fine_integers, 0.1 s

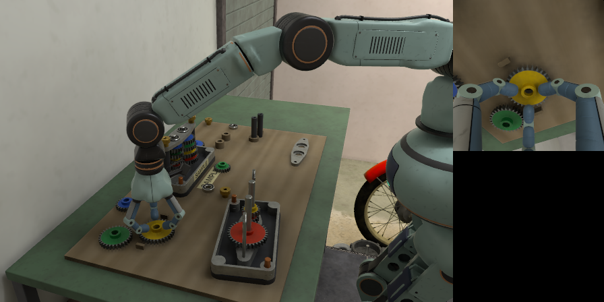R 575 359 793, 0 0 -100, -54 84 0, 35, tips 0 -26 132, 22 12 133, -22 13 133. Base. Camera 167 985 1353, 31 -84 -45, -94 -35 -1
57493,35858,79313,-8805,30111,23,3514,0,-2581,13244,2232,1213,13312,-2192,1302,13268,0,0,0

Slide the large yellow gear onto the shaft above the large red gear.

57495,35859,78214,-8798,30090,30,3496,0,-2574,13244,2218,1215,13309,-2123,1303,13278,8,-11,3
